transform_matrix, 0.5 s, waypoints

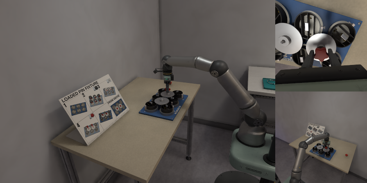R 614 -56 99, 0 0 -100, 34 -94 0, 40. Base. Camera 162 1132 699, 47 -77 -43, -87 -48 -8
matrix: 0.940 0.342 -0.001 0.614 0.342 -0.940 0.001 -0.056 -0.001 -0.002 -1.000 0.099; gripper: 0.040
base: 0.000 0.000 0.000

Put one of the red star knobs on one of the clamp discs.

matrix: 0.938 0.346 -0.001 0.614 0.346 -0.938 0.001 -0.056 -0.001 -0.001 -1.000 0.100; gripper: 0.055
